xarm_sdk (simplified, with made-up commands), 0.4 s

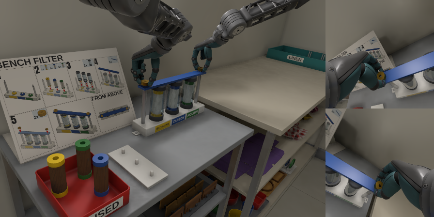R 261 -215 200, 0 0 -100, 100 -3 0, 22, tips 14 26 124, 23 61 125, 6 64 124, -10 42 56. L 260 96 199, 0 0 -100, -98 -19 0, 21, tips 15 -28 124, 24 -65 125, 6 -63 125, -10 -41 57. Base. Camera -324 630 487, 61 -66 -44, -70 -70 9
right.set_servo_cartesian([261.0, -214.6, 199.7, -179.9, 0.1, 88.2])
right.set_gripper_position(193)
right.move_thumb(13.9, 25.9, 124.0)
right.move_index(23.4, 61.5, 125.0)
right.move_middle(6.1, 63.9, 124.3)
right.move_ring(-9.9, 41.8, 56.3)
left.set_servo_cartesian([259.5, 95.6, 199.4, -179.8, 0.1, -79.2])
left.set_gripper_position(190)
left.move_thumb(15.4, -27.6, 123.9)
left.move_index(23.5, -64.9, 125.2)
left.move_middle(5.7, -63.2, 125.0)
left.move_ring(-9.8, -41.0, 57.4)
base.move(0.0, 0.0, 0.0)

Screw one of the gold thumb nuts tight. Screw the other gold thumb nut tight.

right.set_servo_cartesian([261.7, -215.2, 199.7, -180.9, -0.4, 35.3])
right.set_gripper_position(49)
right.move_thumb(18.0, 42.0, 120.0)
right.move_index(22.2, 55.5, 123.3)
right.move_middle(6.1, 57.6, 121.7)
right.move_ring(-9.9, 42.1, 57.1)
left.set_servo_cartesian([259.8, 94.5, 199.4, -179.7, -0.3, -131.0])
left.set_gripper_position(57)
left.move_thumb(16.2, -40.1, 121.0)
left.move_index(23.0, -58.8, 123.2)
left.move_middle(5.7, -57.2, 123.1)
left.move_ring(-10.8, -43.6, 55.4)
base.move(-0.1, -0.1, 0.0)
